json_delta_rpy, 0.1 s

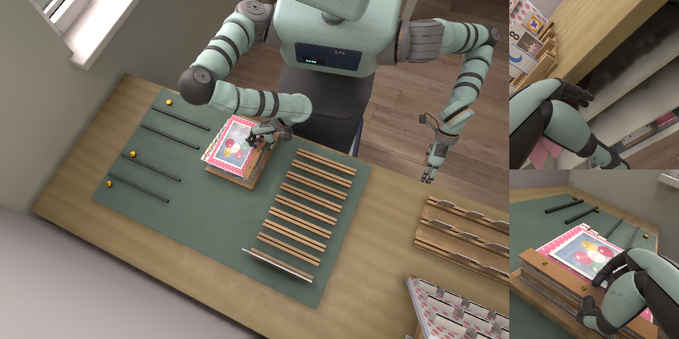R 403 -148 840, 44 -3 -90, -8 -100 0, 8, tips 14 25 90, 15 53 91, 5 37 55. L 287 384 720, -1 0 -100, -100 0 1, 81, tips 13 10 103, 18 -89 104, 3 -90 105. Base. Camera 833 64 1832, -33 -19 -92, -27 96 -10

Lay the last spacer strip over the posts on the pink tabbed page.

{"right": {"position": {"x": 0.2, "y": 0.1, "z": -1.2}, "grip": 0.00}}
